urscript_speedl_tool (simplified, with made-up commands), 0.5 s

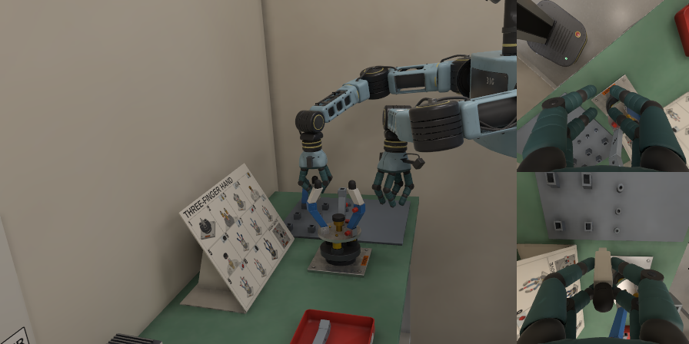R 130 497 1364, 1 100 -1, 94 -2 -33, 15, tips 19 -15 130, 19 16 131, -19 6 128, -19 -6 127. L 316 473 1172, -10 99 -9, -85 -13 -51, 17, tips 19 17 131, 19 -16 131, -19 -16 131, -19 16 131. Base. Camera 674, -3 29 96, 100 10 0

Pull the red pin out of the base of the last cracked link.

right: speedl(in_tool([0.058, -0.062, 0.158, -0.04, 0.00, 0.01]), a=5)
right: rq_move(254)
right: set_thumb([0.000, 0.000, 0.000])
right: set_index([0.000, 0.000, 0.000])
right: set_middle([0.000, 0.000, 0.000])
right: set_ring([0.000, 0.000, 0.000])
left: speedl(in_tool([-0.178, 0.008, 0.129, -0.08, -0.03, -0.99]), a=5)
left: rq_move(217)
left: set_thumb([0.000, 0.000, 0.000])
left: set_index([0.000, 0.000, 0.000])
left: set_middle([0.000, 0.000, 0.000])
left: set_ring([0.000, 0.000, 0.000])
set_base([0.000, 0.000, 0.000])
